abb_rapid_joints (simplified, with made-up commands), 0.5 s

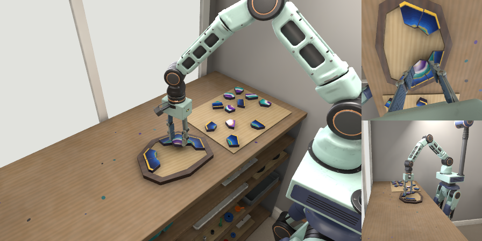R joints 3 45 17 97 -19 42 -68, 545 82 56, -1 -1 -100, 100 2 -1, 50. Torso joints 432. Base. Camera 41 708 754, 49 -63 -61, -79 -61 -1
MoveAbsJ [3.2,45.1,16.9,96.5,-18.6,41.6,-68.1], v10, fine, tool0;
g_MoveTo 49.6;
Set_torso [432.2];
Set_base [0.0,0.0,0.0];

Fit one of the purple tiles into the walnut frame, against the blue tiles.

MoveAbsJ [3.3,46.2,16.7,95.8,-18.9,41.2,-68.3], v20, fine, tool0;
g_MoveTo 43.9;
